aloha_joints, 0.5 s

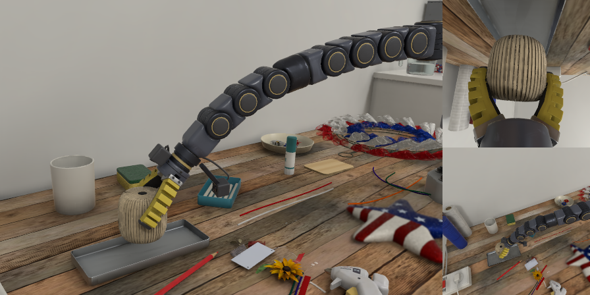R joints -26 31 0 4 0 10 0, 655 309 78, 60 28 -75, -43 90 0, 65. Camera 504 891 356, 5 -96 -29, -100 -6 4
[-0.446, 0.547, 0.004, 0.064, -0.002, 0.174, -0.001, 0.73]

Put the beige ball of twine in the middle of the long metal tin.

[-0.457, 0.574, 0.006, 0.039, -0.010, 0.181, 0.012, 0.62]
